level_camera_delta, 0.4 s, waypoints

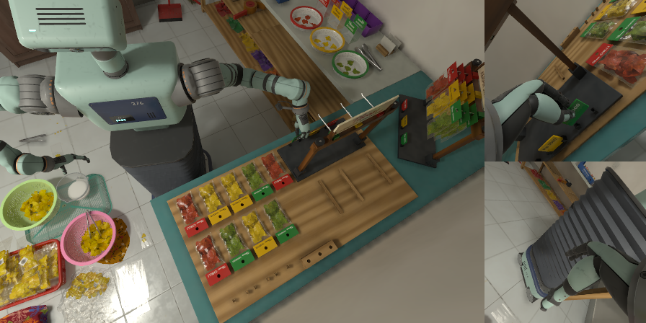R -694 1007 412, 0 100 -1, 77 1 63, 81, tips 13 -10 103, 18 89 104, 3 90 105. L 276 878 515, 1 100 -2, -48 2 87, 0, tips 13 -34 104, 17 -46 105, 4 -45 106. Base. Camera 1749, 4 91 41, 100 -4 0

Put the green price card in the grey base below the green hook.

R500500500500500500500 L501516500500509496500t501493498i500504499m500503498 B500500500
